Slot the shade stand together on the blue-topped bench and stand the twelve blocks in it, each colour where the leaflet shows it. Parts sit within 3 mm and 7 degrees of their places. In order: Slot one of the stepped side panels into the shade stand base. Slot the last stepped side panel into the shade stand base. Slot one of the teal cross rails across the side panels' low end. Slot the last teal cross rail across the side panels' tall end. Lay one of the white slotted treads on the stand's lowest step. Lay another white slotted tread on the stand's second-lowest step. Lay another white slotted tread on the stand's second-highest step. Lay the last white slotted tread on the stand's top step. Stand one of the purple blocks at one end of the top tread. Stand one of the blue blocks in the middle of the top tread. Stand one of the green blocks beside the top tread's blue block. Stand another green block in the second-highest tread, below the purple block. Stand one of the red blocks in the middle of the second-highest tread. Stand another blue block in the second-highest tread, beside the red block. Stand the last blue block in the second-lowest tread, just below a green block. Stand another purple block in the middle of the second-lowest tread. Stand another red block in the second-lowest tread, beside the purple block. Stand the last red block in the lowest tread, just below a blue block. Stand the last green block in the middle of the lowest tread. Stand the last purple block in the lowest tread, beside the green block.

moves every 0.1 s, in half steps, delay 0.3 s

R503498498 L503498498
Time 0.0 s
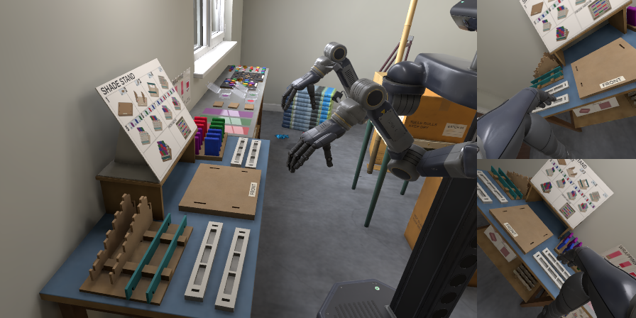C529 R562596542500600500401500485096t515488623i521606624m504606625r487607622l472604602e634604562 L553604441500600500599500515096t515512623i521394624m504394625r487393622l472396602e631607455

hold
L502500499i501500500r500511501l500502501
L502500499i502500500m501500500r500542494l502524507
Li502500500m502500500r502563467l506554496
Lr503550448l507561468
Ll505538455
Ll501511465
Ll500500486
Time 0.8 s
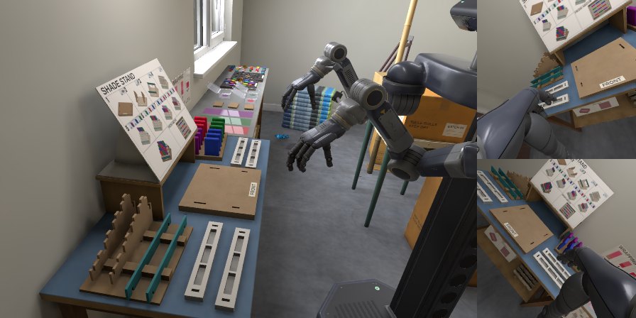C529 R562596542500600500401500485096t515488623i521606624m504606625r487607622l472604602e634604562 L553604441500600500599500515096t515512623i523395624m505394625r488438613l474424609e631607455

Lr500499495l501500495
Ll501499497
Ri501500500r500489501l500498501
Ri502500500m501500500r500458494l502476507 Lr500500499
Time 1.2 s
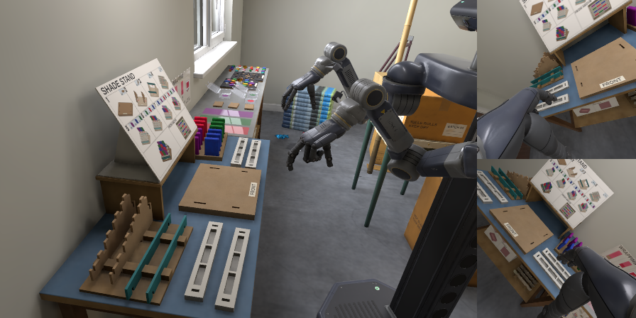C529 R562596542500600500401500485096t515488623i521606624m504606625r487607622l472604602e634604562 L553604441500600500599500515096t515512623i523394624m506394625r490460571l478462564e631607455

Ri502500500m502500500r502437467l506446496
R502498499m502500500r503450448l507439468
Rl505462455
Rl501489465
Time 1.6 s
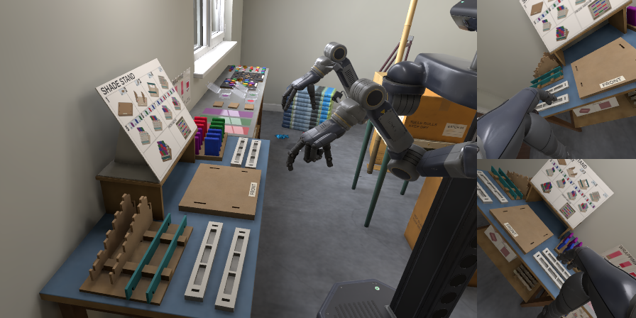C529 R562596542500600500401500485096t515488623i522605624m504606625r487589622l472597606e634604562 L553604441500600500599500515096t515512623i523394624m506394625r490459566l479461560e631607455

Rl500500486
Rt500501500i500498501m500499500r500501495l500501494
R497496490t500509501i500488501m500491500 L505494486
R492494476501502502500t500511501i500486501m500488500 L507484469500502500500
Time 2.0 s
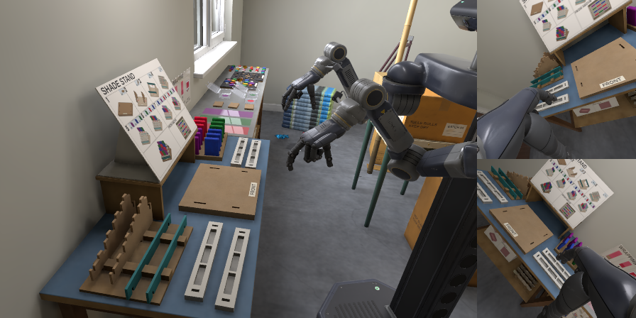C529 R562596542500600500401500485096t515488623i523606624m506606625r490540571l479538566e634604562 L553604441500600500599500515096t515512623i523394624m506394625r490459566l479461560e631607455

R478502456504502502500t500514501i501489500m500488500 L508484443500504500500
R464518431506504501500t500512500i501490500m500488500 L512490412501506502500
R454524415506506501500t500513500i500489500m500488500 L515494392500506500500e466476501
R450522410504506502500t500513500i500489500m500488500 L514492388500506500500e462450510
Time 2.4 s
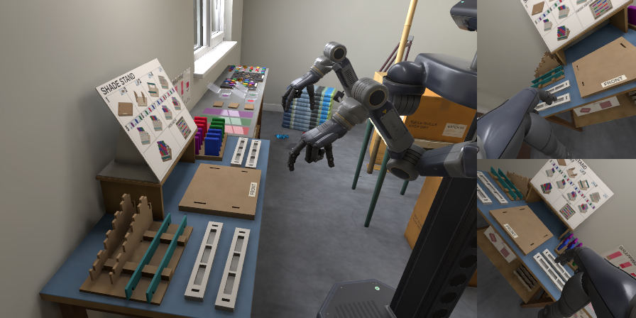C529 R561596541500600500401500485091t515493624i523597626m506601625r490540567l478539560e633603562 L553603439500600500599500515096t515512623i523394624m506394625r490459566l479461560e630606455

R451520409505504503500t500511500i500491500m500488500 L516488391500508500500e452434510
R451522409505506503500t500511499i500496499m500495499r500500499l500501499 L519486391500508500500e440422504
R451524409505506503500t500501500i500497500m500497500 L521488390499506498500e431418493
R451524409504504502500t500505499i500495499m500496499 L521490390497506500500e429406477
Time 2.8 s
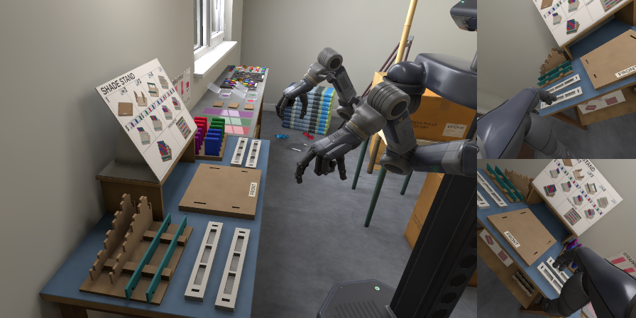C529 R551600523500600504401500489056t515511624i524581626m506583625r490540566l478539560e620601562 L555601416500600500600500510096t515512623i523394624m506394625r490459566l479461560e622600455

R453524407504504502500t501518496i499488498m500489497r500500498l501500498 L523494390498508501500e426400464
R454522409504504502500t500506500i500497500m500497500r499500500l501500500 L529498391498508501500e427396448
R453520410504504502500t500494501i500504501m500503501r500500501l500500501 L535498392497508500500e427404433
R453518410505504503500 L540498395499508498500e431408415
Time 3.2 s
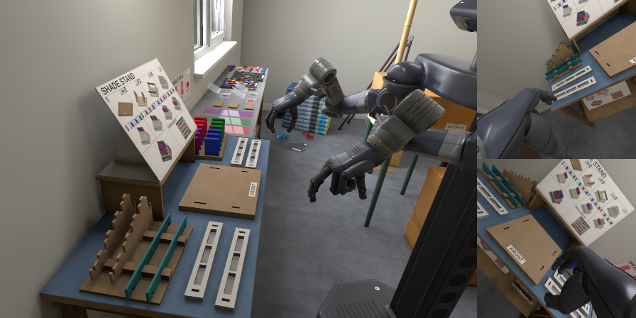C529 R539606504499600508400499493042t515519624i524575625m506576625r490540566l478540559e600597557 L559598393500600500600500505096t515512623i523394624m506394625r490459566l479461560e607581453

R462520426504504502500 L542498398500508500500e433430398
R476522450 L542496398498506501500e445436391
R487516474500502503500 L539500416497506500500e465446406
R498506491500500503500 L527508443e479472430
